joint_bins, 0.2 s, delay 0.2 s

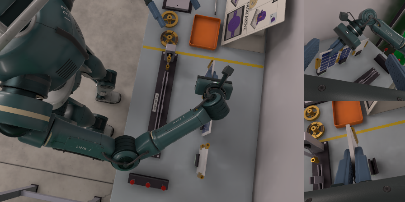R joints 62 9 -49 65 -98 76 -49, 567 59 209, 1 71 -70, 100 -1 0, 5. L joints 29 51 -2 139 -103 63 16, 416 149 409, 63 -72 -29, -72 -68 11, 110. Torso joints 489. Base. Camera 410 -262 1070, -4 21 -98, 98 18 0

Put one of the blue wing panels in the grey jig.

112 144 128 175 119 128 153 1 129 128 128 128 128 128 128 255 127 128 128 128
